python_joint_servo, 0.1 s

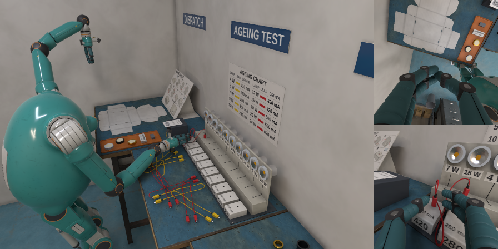R joints 32 3 -15 86 -37 -18 119, 655 -61 74, 98 21 -4, 21 -95 24, 24, tips 0 -21 145, 12 20 147, -12 20 146. L joints 21 131 7 75 -52 112 -91, 330 511 467, 0 0 -100, 0 -100 0, 0, tips 0 6 145, 12 -3 146, -12 -3 146. Torso joints 461. Base. Camera -40 -1202 824, 47 76 -45, 84 -54 -3
right.servo_j([0.556, 0.047, -0.268, 1.495, -0.640, -0.321, 2.081])
right.gripper.move(0.024)
right.move_thumb(0.000, -0.021, 0.145)
right.move_index(0.012, 0.020, 0.147)
right.move_middle(-0.012, 0.020, 0.146)
left.servo_j([0.375, 2.289, 0.131, 1.301, -0.910, 1.959, -1.590])
left.gripper.move(0.000)
left.move_thumb(0.000, 0.006, 0.145)
left.move_index(0.012, -0.003, 0.146)
left.move_middle(-0.012, -0.003, 0.146)
torso.move(0.461)
base.move(0.000, 0.000, 0.000)

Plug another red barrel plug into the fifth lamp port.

right.servo_j([0.564, 0.210, -0.425, 1.688, -0.503, -0.569, 1.942])
right.move_index(0.012, 0.020, 0.146)
left.servo_j([0.377, 2.289, 0.131, 1.301, -0.911, 1.960, -1.590])
left.move_thumb(0.000, 0.004, 0.144)
left.move_index(0.012, -0.002, 0.146)
left.move_middle(-0.012, -0.002, 0.146)
